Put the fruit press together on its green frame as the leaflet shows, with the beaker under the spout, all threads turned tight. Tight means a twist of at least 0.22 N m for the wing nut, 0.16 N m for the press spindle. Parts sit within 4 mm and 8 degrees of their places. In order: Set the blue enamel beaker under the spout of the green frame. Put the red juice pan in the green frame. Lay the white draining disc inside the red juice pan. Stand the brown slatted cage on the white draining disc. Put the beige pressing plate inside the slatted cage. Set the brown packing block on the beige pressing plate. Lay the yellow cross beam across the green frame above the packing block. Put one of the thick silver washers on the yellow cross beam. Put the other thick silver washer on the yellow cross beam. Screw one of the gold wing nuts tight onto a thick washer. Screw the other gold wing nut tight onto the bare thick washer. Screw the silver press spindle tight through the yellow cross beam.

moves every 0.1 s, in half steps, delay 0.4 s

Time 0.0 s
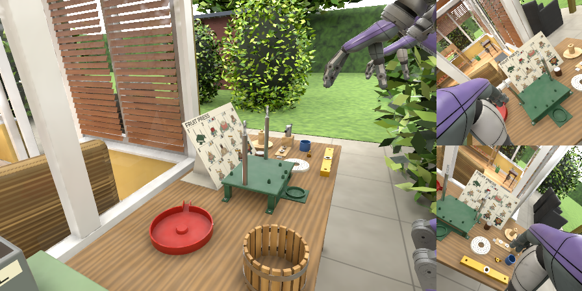C521 R651533483500600500417500556096t515488623i521606624m504606625r487607622e700488539 L581526405500600500583500444096t515512623i521394624m504394625r487393622e634521341

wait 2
R502506494495500496500
R505514487488502493500
R508520479479502488500e499512508
R512526473470504483500e500516511
R518528464461506477500e499522515
R520526452453510472500e495528515
R523520442446514467500e494532517
R523510436437518462500e497538520
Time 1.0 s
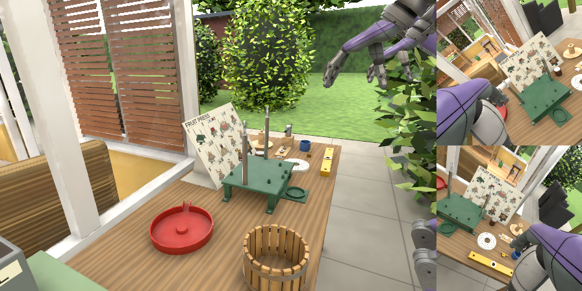C521 R652535480505599491418509556096t515488623i521606624m504606625r487607622e699490540 L581526405500600500583500444096t515512623i521394624m504394625r487393622e634521341

R521498431430524457500e498544523
R515480429424530451500e496550522
R504460431419536447500e500554523
R485442441416542439500e501558522
R462426458412550432500e501564520
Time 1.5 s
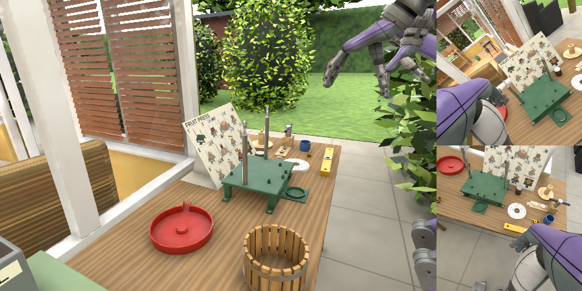C521 R659541464527580446433556549096t515488623i521606624m504606625r487607622e698498544 L581525405500600500583500444096t515512623i521394624m504394625r487393622e634521341

R435418480410556425500e506564519
R409420511413560419500e508566518
R382434544413564413500e513570517
R361462577414566404500e519570518
R349502609416568399500e522568515
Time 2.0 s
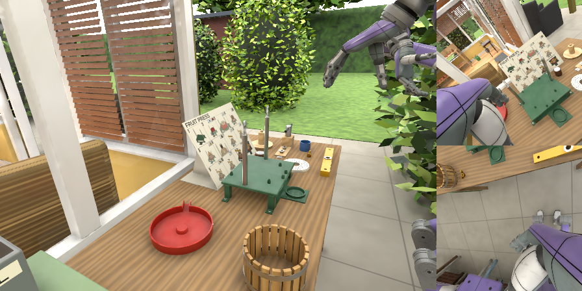C521 R657525445520503402488599500096t515488623i521606624m504606625r487607622e698512550 L581526405500600500583500444096t515512623i521394624m504394625r487393622e634521341

R352546631418566398500e522568510
R363592648419566396500e528566510
R379636667423570395500
R413670675435570399500
R448678671444570407500
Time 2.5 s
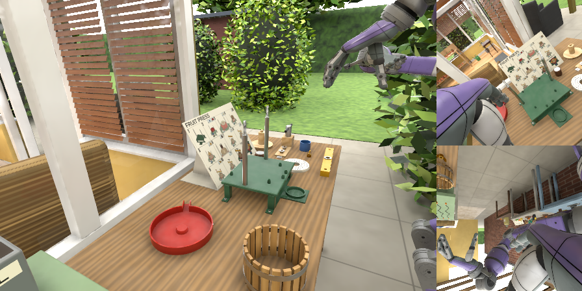C521 R621510461438449440535551421096t515488623i521606624m504606625r487607622e701530554 L581526405500600500583500444096t515512623i521394624m504394625r487393622e634521341

R475642650458564423500e523534500
R494610634466558430500e515522499
R514590607470548436500e508510501
R531588590471540438500e508510501
R543578569472532443500e506508500
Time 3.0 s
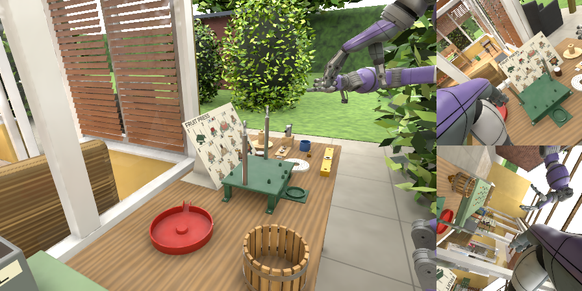C521 R590554513405526519473472408096t515488623i521606624m504606625r487607622e710547556 L581525405500600500583500444096t515512623i521394624m504394625r487393622e634521341

R549568548473526445500e504504499
R550556531475520452500e500502500
R551546519475514457500e502502501
R549536512478510462500e504504499
R543524505481508470500e503506499
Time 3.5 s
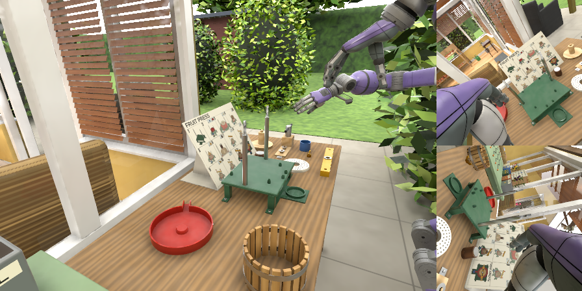C521 R597578537444575534430478433096t515488623i521606624m504606625r487607622e712549556 L581525405500600500583500444096t515512623i521394624m504394625r487393622e634521341

R535518502486506476500
R528514500490504481500
R517508500491502488500
R509504499496500494500
hold
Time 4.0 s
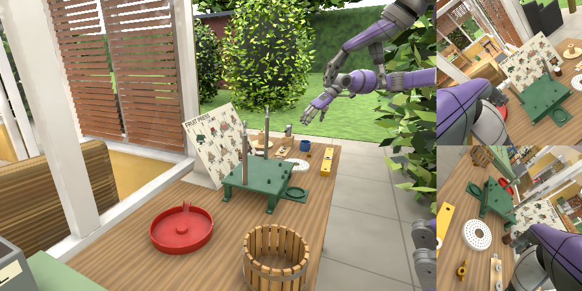C521 R612591542481596521416495446096t515488623i521606624m504606625r487607622e713550556 L581525405500600500583500444096t515512623i521394624m504394625r487393622e634521341

hold
hold
hold
Ri501500500m501500500r500484501
Ri502500500r500456492
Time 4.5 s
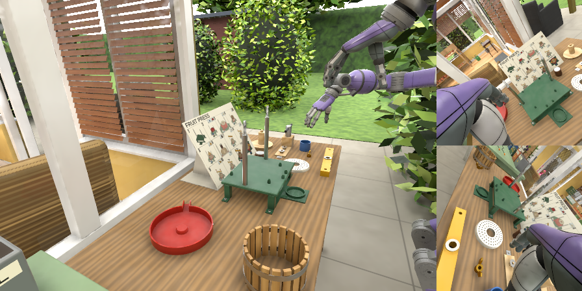C521 R617593541491598515415500447096t515488623i521606624m504606625r487607622e714550556 L581526405500600500583500444096t515512623i521394624m504394625r487393622e634521341

Ri502500500m502500500r502438465
Rr503454448
hold
Rr501497481
Rr500499493
R499502502t500501500i500495501m500498500r500500496 L500502500
R495512509t500507501i500490501m500493500r500501497 L496518505500502500500
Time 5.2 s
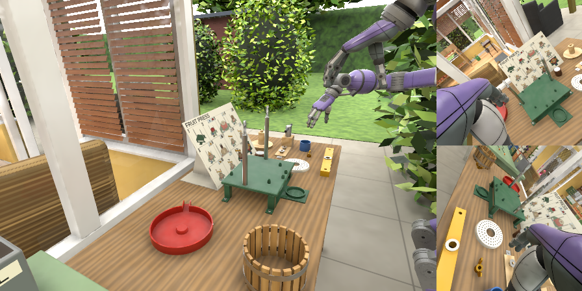C521 R617593541491598515415500447096t515488623i523606624m506606625r489542588e714550556 L581526405500600500583500444096t515512623i521394624m504394625r487393622e634521341

R489526519t500511501i501493501m500488500 L488538510500504500500
R482544532t500507501i501495500m500489500 L479564518500506500500
R476556542t500505500i500496500m500495500 L475584523500510500500
R473560544t500503500i500499500 L473592526500514500500
R476558542t500517501i499493501m500493500r500500498 L471596526500514500500
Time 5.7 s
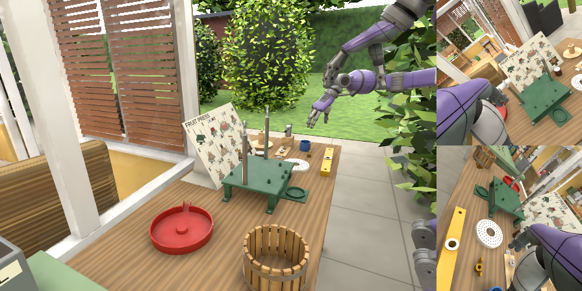C521 R616595543491598515415500447092t515492624i523598625m506602625r490540566e713551555 L580528406500600500582500443096t515512623i521394624m504394625r487393622e634524341

R481548536t500502500i500499500m500499500r500499500 L471596526500514500500
R484534526i500499500r500500501 L474588525500512500500
R490518516m500502500r500500501 L480572520500508500500
R499506504 L484550513502504501500
R502500501 L491528507
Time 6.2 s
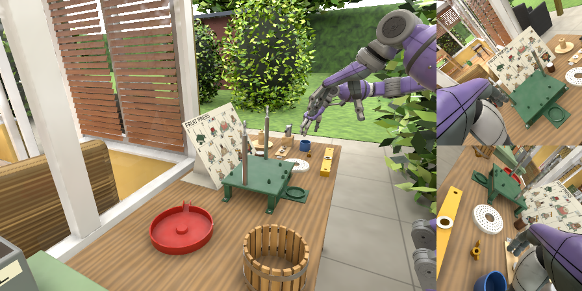C521 R610608553491599514415500447075t515503625i524593626m506592625r490540566e706556551 L574549412500600500577500436096t515512623i521394624m504394625r487393622e631537343

hold
hold
R500500500
hold
R500514500
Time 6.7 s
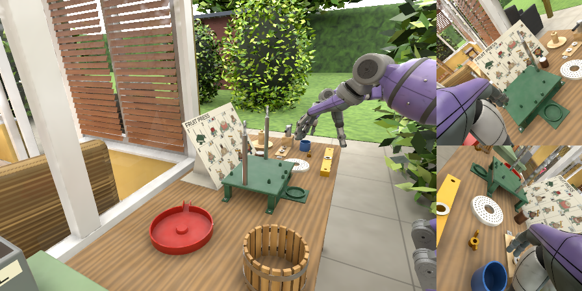C521 R608613556491598515415500447075t515501624i524592626m506592625r490540566e703558549 L569566416500600500572500431096t515512623i521394624m504394625r487393622e631542345

R500528500
R500536500501502498500
R499536497
R498532499500500500500
R500524500
R502514501
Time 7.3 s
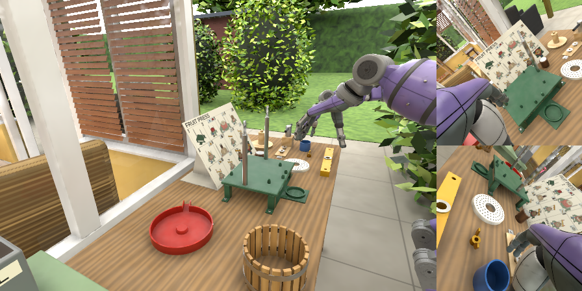C521 R608616556491598515415500447076t515501624i524592626m506592625r490540566e703559548 L569566416500600500572500431096t515512623i521394624m504394625r487393622e631542345

hold
hold
Rt500502500m500498500
Rt500505500i500497500m500495500
Rt500505500
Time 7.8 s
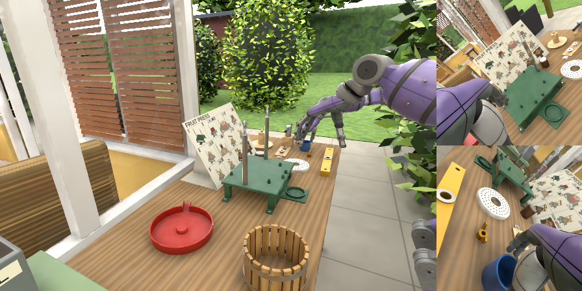C521 R608623556491599515415500448076t515501624i524592626m506592625r490540566e702563546 L569566416500600500572500431096t515512623i521394624m504394625r487393622e631542345

Rt500505500i500497500m500495500
Rt500505500i500497500m500495500
Rt500505500i500497500m500495500
Rt500505500i500497500m500495500
Rt500504500i500497500m500495500
Rt500504500i500497500m500495500
Rt500504500i500497500m500495500
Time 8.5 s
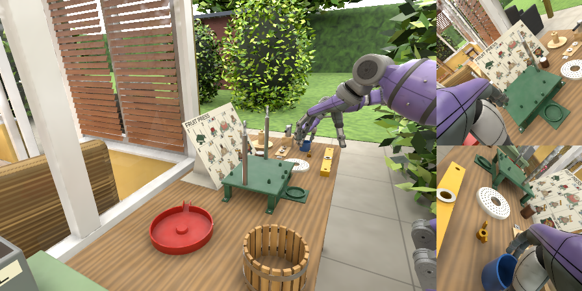C521 R608623556491599515415500448064t515508624i523588626m506585625r490540566e702563546 L569566416500600500572500431096t515512623i521394624m504394625r487393622e631542345

Rt500499500i500496500m501500500
Ri500496500
Ri500496500
Ri500495500
Ri500495500
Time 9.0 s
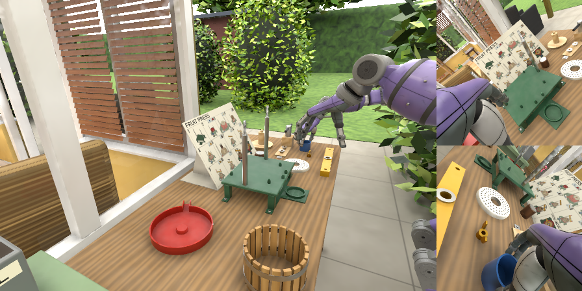C521 R608623556491598515415500448053t515513624i523583626m506579626r490540566e702563546 L569566416500600500572500431096t515512623i521394624m504394625r487393622e631542345

Rt500503500i500499500m499498500
Rt500508499i500498499m499496499r500500499
Rt501513499i500496499m500495499r500500497
Rt501512499i499495499m500495499
R501490498t501512499i499493499m500494499r500500497
R503476497r500500497
R517462489500498500500t500512499m500494499r500500497e524480522
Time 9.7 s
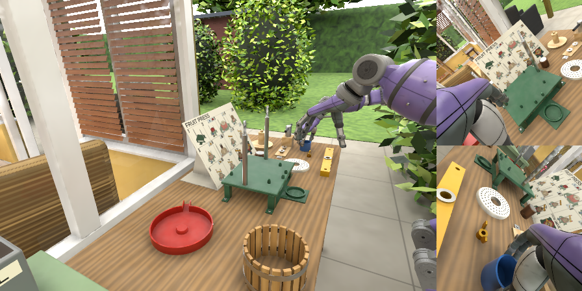C521 R608623556491598515415500448051t515512624i524578626m506578625r490540566e702563546 L569566416500600500572500431096t515512623i521394624m504394625r487393622e631542345

R531454479500494500500r500500497
R546446472500488500500
R555436465498482499500r500501497
R561428461498478499500
R561428461500476500500
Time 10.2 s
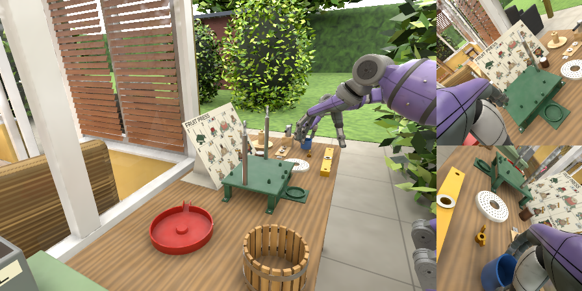C521 R610619555491598515415500447050t515513624i524578625m506578625r490540561e704560549 L569566416500600500572500431096t515512623i521394624m504394625r487393622e631542345

R561430461498476499500r500501499
R564430459498476499500e544466518
R566432458498476499500
R567436456498476499500r500501499
R570446455499478497500
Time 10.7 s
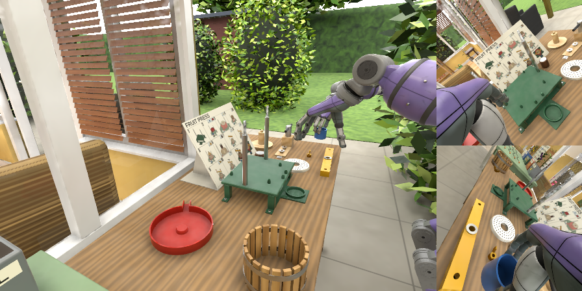C521 R625601546488598514425500434049t515513624i524578625m506578625r490541557e720554556 L569566416500600500572500431096t515512623i521394624m504394625r487393622e631542345

R570460455499480497500
R559474462498486499500
R544484473
R525492484
hold
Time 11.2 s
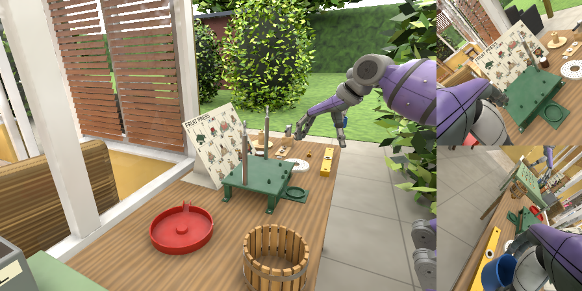C521 R643584534486598511441500419049t515513624i524578625m506578625r490543556e733547560 L569566416500600500572500431096t515512623i521394624m504394625r487393622e631542345

hold
hold
R500498500500498500500
B501501500
R500500500 B502504501
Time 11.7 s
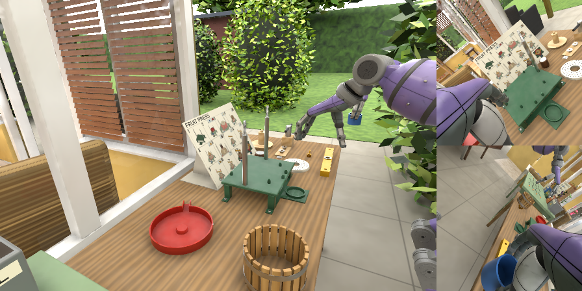C521 R653580527485599509446500416049t515513624i524578625m506578625r490543556e741544560 L569566416500600500572500431096t515512623i521394624m504394625r487393622e631542345

B504507501
B506511501
B508514502
B509517503
B511520503
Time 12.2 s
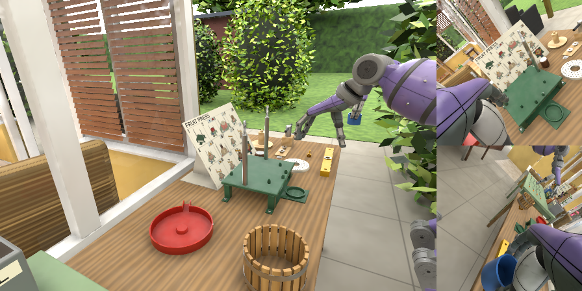C521 R651580527485599509447500415049t515513624i524578625m506578625r490543556e739545559 L568566416500600500572500431096t515512623i521394624m504394625r487393622e629542344

B513522503
B514525504
B515528504
B517530504
B518532505
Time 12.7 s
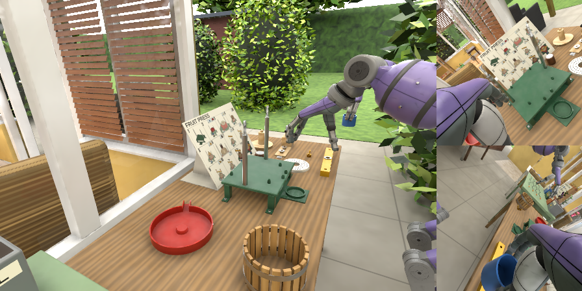C521 R643580522485599509447500415049t515513624i524578625m506578625r490543556e730545555 L560566410500600500573500432096t515512623i521394624m504394625r487393622e622542339

B519534505
B520536505
B520537505
B521538506
B521538506
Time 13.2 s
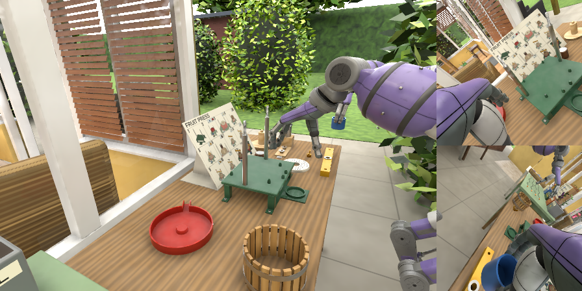C521 R626580513485599509449500414049t515513624i524578625m506578625r490543556e713544548 L545566400500600500574500433096t515512623i521394624m504394625r487393622e608542330

B522539506
B522539506
B522539506
Rt502512499 B521538505
B521538505
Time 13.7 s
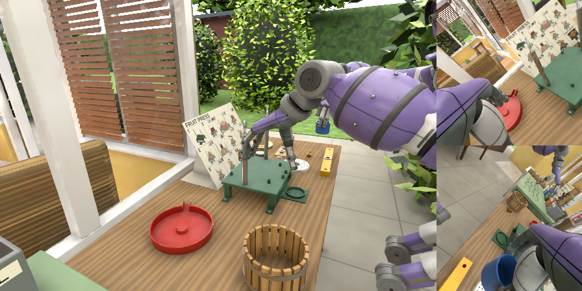C521 R603580500485599508450500413049t515513624i524578625m506578625r490543556e690545537 L525566385500600500575500434096t515512623i521394624m504394625r487393622e590542317

B520537505
B520536505
B519534505
B518532505
Rt500513499 B517531505
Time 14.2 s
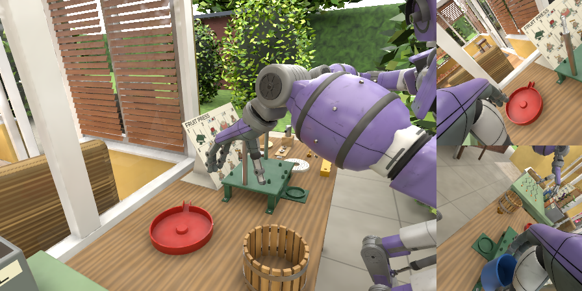C521 R580580486485599508452500412049t516513624i524578625m506577625r490543556e666545525 L504566370500600500577500436096t515512623i521394624m504394625r487393622e570542302

B516529505
B515526504
B514524503
B512521503
B510519503
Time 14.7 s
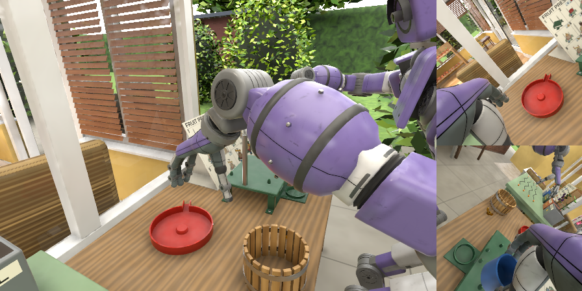C521 R560580474485599508454500411049t516513624i524578625m506577625r490543556e645544514 L486566356500600500578500437096t515512623i521394624m504394625r487393622e554542290

B508515502
B507512502
B505509501
Rt499512499 B503506501
hold
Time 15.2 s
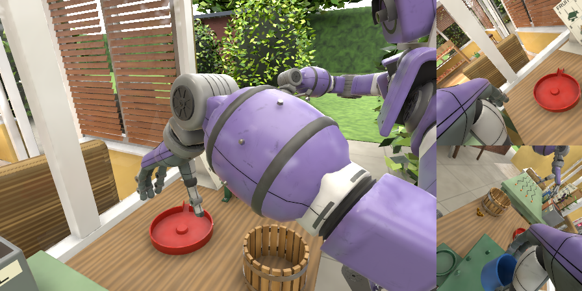C521 R546580465485599508455500411049t516513625i524578625m506577625r490543556e631545506 L474566346500600500579500438096t515512623i521394624m504394625r487393622e543542281

hold
hold
hold
hold
hold
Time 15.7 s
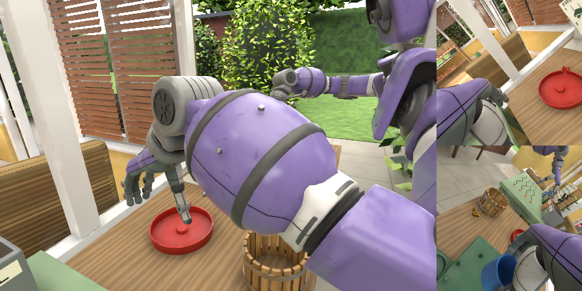C521 R542580462485599508456500410049t515513625i524578625m506578625r490543556e626545503 L470566342500600500579500439096t515512623i521394624m504394625r487393622e539542278

hold
R517514494500498500500 L503514514t500499500i500501500m500502500r500502500
R535530485500496500500 L508532531t500493501i500507501m500507500r500507500
R555546478500492500500 L513548545501500503500t500488501i500512501m500512500r500512500
R568556472500488500500 L515558557503502503500t500485501i500514501m500512500r500512500
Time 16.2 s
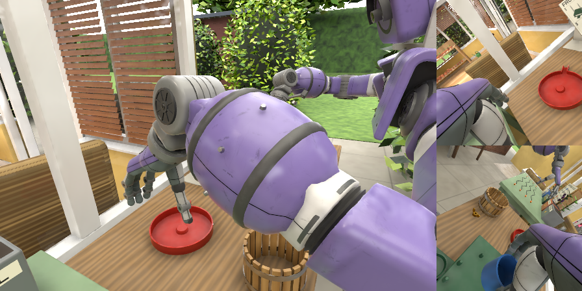C521 R542580462485599508456500410049t515513625i524578625m506578625r490543556e626545503 L471566343500600500579500439096t515512623i521394624m504394625r487393622e539542278

R579562465500484500500 L519568564503502503500t500487500i500512500m500512500r500512500
R578562462500484500500t501513499 L518570566503500503500t500488500i500511500m500512500r500512500
R566560465500486500500 L519570564503500503500t500487500i500511500m500512500r500512500
R550558469498488499500 L519568564502502505500t500487500i500511500m500512500r500512500
R520562482498488499500 L518570566502502505500t500490500i500512500m500512500r500512500
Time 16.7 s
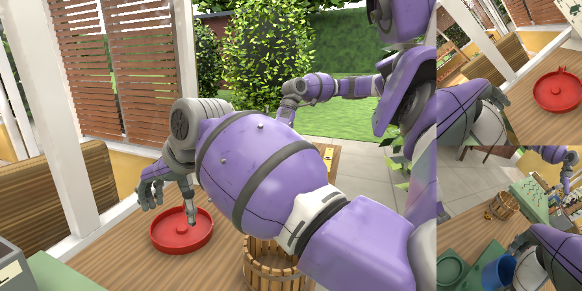C521 R553590457484598507461500408049t515513625i524578625m506578625r490543556e636545503 L473576352499600501579501438079t515500624i521407626m504405625r488405622e538547280

R492566497500490500500 L518570566503502503500t500491500i500512500m500512500r500512500
R484560503500492500500 L518572568503502503500t500492500i500506500m500505500r500505500
R489546502e479518499 L517568564503500503500t500497500i500504500m500505500r500505500
R493524502 L518564562503500503500m500501500
R497506501 L516558555503500503500t500494498i500506498m500504499
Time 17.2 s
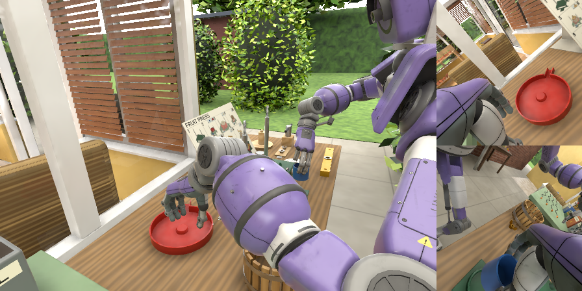C521 R568606449483598504473500404049t515513625i524578625m506578625r490543556e645547501 L478595370495600503578506438041t515481624i521425626m504424625r488424622e536564289

L514548543t500498500i500501500m500501500
L510534531501502503500t500494499i500503499m500502499
L505518517t501489497i500506499m500503499
Lt500502500i500498500m500500501
Li500496501m500499501
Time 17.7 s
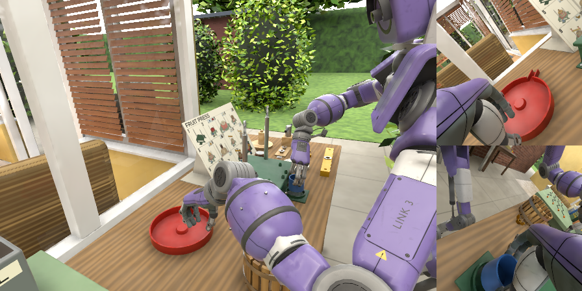C521 R565617449483598504477500403049t515513625i524578625m506578625r490543556e641551501 L482613387493600506577509437026t515474624i521434625m504432625r488433622e537580302

L500500500
Rt502513499i499494500 L500504500t500503501
R500508500502498501500 L501518498500498500500
R497516501504498501500 L501534496
R498518499504500501500 L501540498
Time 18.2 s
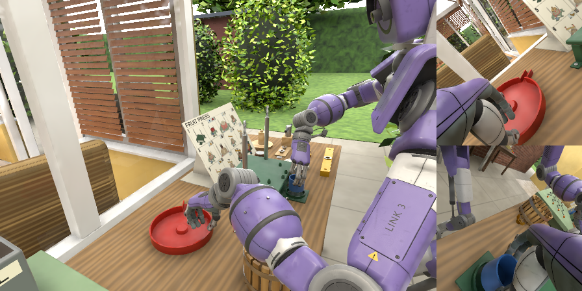C521 R565617449483598504477500403049t515513625i524578625m506578625r490543556e641551501 L484618392492599507577511437021t515470623i521435625m504434625r488433622e539584306

R500516500 L500538500
R500514500 L501532498
R500512500 L500524500
Rt500512498 L500514500
R500502500
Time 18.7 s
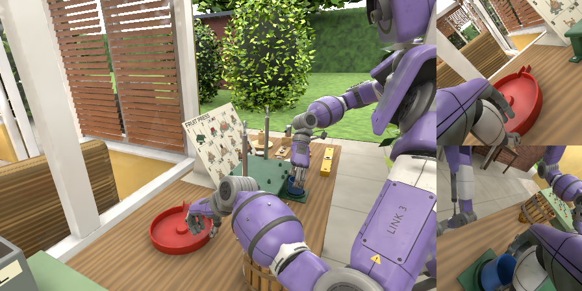C521 R565619450482598506477502403049t516513625i523578626m506578625r490543556e641553501 L484624391492599507577511437025t515473624i521434625m504433625r488433622e541586306

hold
hold
Lt500497500i500503500m500503500r500503500
Lt500495500i500505500m500505500r500505500
Lt500495500i500505500m500505500r500505500
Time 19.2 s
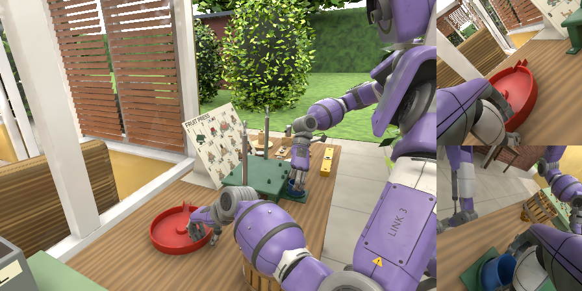C521 R565622450482598506477502403049t516513624i523578626m506578625r490543556e640554500 L484629391492599507577511437025t515473624i521434625m504433625r488433622e542587306

Lt500496500i500505500m500505500r500505500
Lt500496500i500505500m500505500r500505500
Lt500496500i500505500m500505500r500505500
Lt500496500i500506500m500506500r500505500
Lt500496500i500506500m500506500r500506500
Rt499512498 Lt500496500i500501500m500506500r500500499
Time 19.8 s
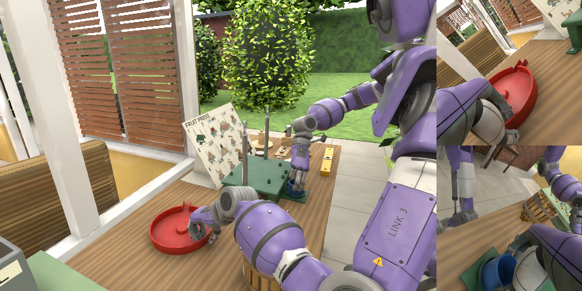C521 R565622450482598506477502403049t516513624i523578626m506578625r490543556e640554500 L484629391492599507577511438014t515468624i521439625m504439626r488439622e542587306

Lt500496500i500499499
Lt500492497i500507497m500503498r500502499
Lt503475488i499517493m501507495r500503499
Lt505461477i498525488m501513492r501505498
Lt506458474i497526487m501514492r501505498
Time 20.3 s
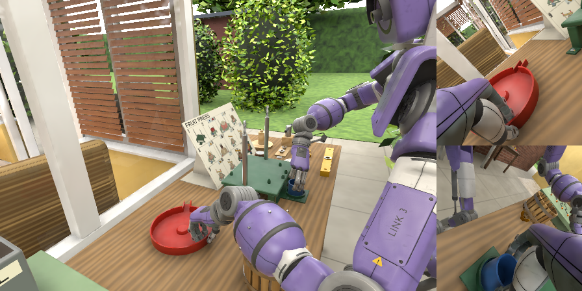C521 R565622450482598506477502403049t516513624i523578626m506578625r490543556e640554500 L484629391492599507577511437001t515463625i521446626m504447626r487445622e542587306

L500498500i496526486
L500490500505500504500
L501480498509502510500
L501474498510502512500
L503474499510502512500
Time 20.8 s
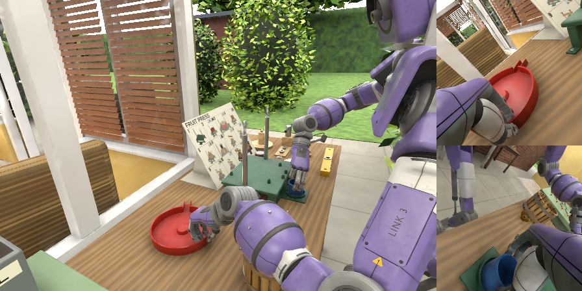C521 R565622450482598506477502403049t515513624i523578626m506578625r490543556e640554500 L484629391492599507577511437000t516460624i521448625m504448625r488446621e542587306

L503472499510502512500
L503472497510502512500
L501472496510502512500t505461476i497528485r501506497
L503474499510502512500
L503474499512502513500
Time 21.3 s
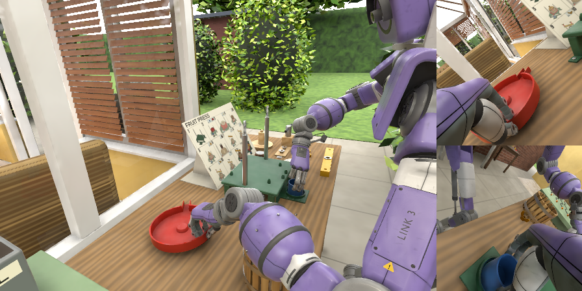C521 R565622450482598506477502403049t515513624i523578626m506578625r490543556e640554500 L484625391484598514575521437000t516460623i521447626m503448625r488446621e545587302

L501472498512502515500i497531483
L501474498512502515500
L503474499513502516500
L503474499513502516500
L503474499512502515500
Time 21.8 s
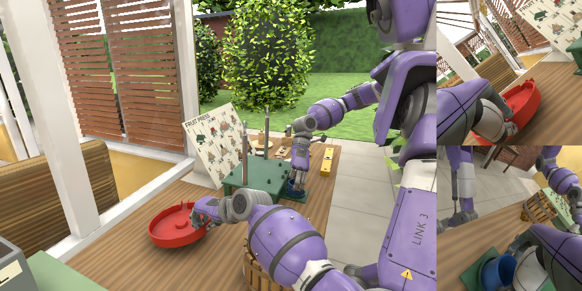C521 R565622450482598506477502403049t515513624i523578626m506578625r490543556e640554500 L484618391475594524571535439000t516459623i521445626m503448625r488445621e549586298

L503474499512502513500
Rt501512499 L503478497510502512500
L501486498
hold
Lt504462477
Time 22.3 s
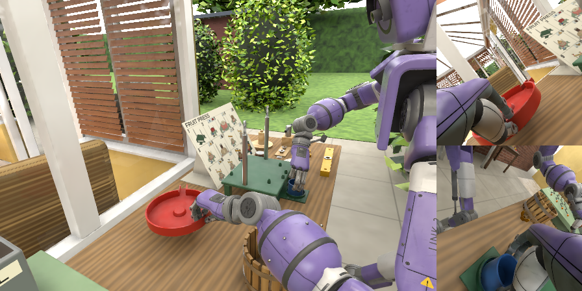C521 R565622450482598506477502403049t515513624i523578626m506578625r490543556e640554500 L484611391464587533565549441000t516459623i521446626m503448625r488446621e554586295

hold
Rt501509499i500495499m500495499 L503494499
Rt500503500i500498500m500498500 L500480500
R500498500t500499500i500501500m500501500 L498462499503504503500
Rt500499500i500502500m500502500 L496440499501510503500
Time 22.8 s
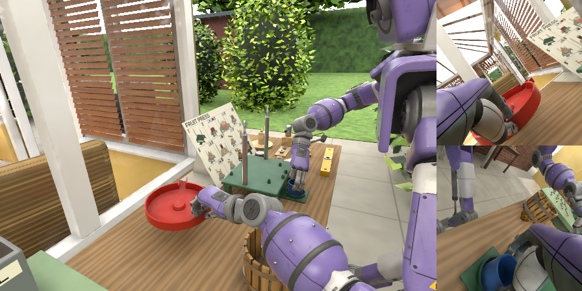C521 R565622450482598506477502403049t515513624i523578626m506578625r490543556e640554500 L484608391461584537562554443000t516459623i521446626m503449625r488446621e556586294

R500494500t500499500i500502500m500502500 L494424500501516503500
R500484500t500498500i500503500m500502500 L487424500500520500500
R500474500t500495500i500506500m500506500r500499502 L477432500500522500500t503463478i497531482
R500462506t500493500i500509500m500509500r500499505 L460452500499522502500
R496450516500504500500r500499505 L442470500501520503500
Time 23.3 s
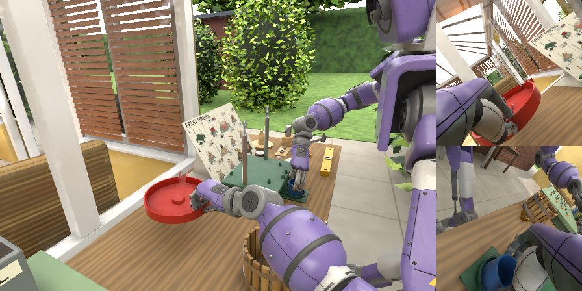C521 R565622450482598506477502403053t515511624i524579626m506579626r490543556e640553500 L484601391462584538560554441000t516459623i521445626m503449625r488446621e551581291

R491442535499512497500r500499506 L438484501502518501500
R489434553499522497500r500499505 L440490501502518501500
R489436560499530497500r500499504 L457512501501516503500
R491436559497534497500 L472540500501516503500
R499440555497534497500 L483566500499522502500
